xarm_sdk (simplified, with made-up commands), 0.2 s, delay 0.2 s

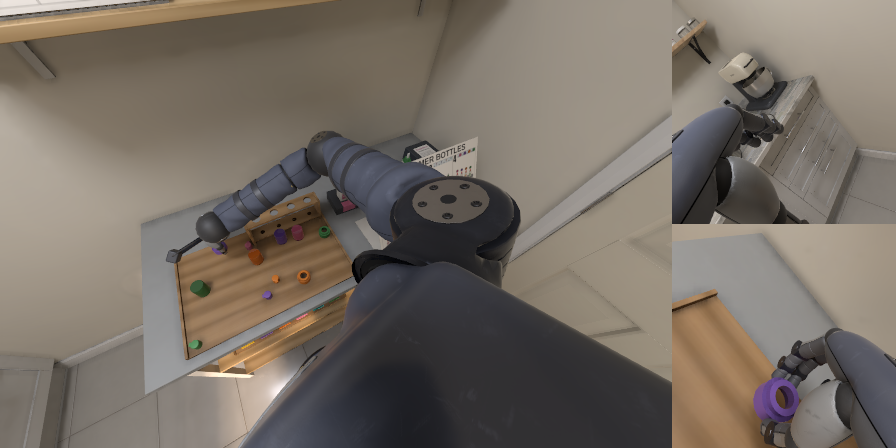R 597 -123 80, 0 1 -100, 99 -11 0, 34, tips 15 21 124, 24 70 125, 6 70 126, -10 41 57, -22 41 52. L 429 419 386, 32 11 -94, -88 -32 -34, 96, tips 15 12 123, 21 -106 124, 4 -106 125, -13 -107 122, -28 -104 102. Base. Head -54 55. Camera 93 -58 702, 34 -46 -82, -81 -59 0
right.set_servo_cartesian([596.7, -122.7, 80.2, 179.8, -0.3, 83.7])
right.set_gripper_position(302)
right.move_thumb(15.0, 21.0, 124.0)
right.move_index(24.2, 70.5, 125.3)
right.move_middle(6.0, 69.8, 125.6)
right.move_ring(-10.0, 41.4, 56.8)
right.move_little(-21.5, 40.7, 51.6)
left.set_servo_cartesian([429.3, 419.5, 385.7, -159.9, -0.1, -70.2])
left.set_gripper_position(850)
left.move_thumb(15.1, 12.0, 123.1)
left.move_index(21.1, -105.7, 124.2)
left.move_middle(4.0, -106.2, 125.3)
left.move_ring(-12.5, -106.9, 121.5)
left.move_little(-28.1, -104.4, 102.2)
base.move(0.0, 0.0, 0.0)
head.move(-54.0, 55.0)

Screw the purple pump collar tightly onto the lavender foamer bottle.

right.set_servo_cartesian([592.3, -133.8, 177.3, 180.0, -0.1, 82.2])
right.set_gripper_position(167)
right.move_thumb(16.0, 42.0, 119.0)
right.move_index(22.2, 60.0, 123.3)
right.move_middle(6.0, 59.8, 122.6)
right.move_ring(-9.9, 43.2, 55.6)
right.move_little(-21.3, 41.1, 51.2)
left.set_servo_cartesian([429.0, 419.4, 385.9, -159.9, -0.1, -70.2])
head.move(-53.9, 55.0)
